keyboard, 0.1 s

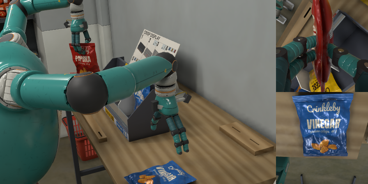R 51 555 1017, 0 100 0, 45 1 -89, 126, tips 0 -86 139, 12 85 140, -12 85 140. L -279 431 1664, 3 100 2, 56 -3 83, 6, tips 0 12 146, 12 -11 147, -12 -11 147. Base. Camera 672, -2 36 93, 100 7 0

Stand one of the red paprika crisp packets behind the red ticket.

L> d4 w1 x4
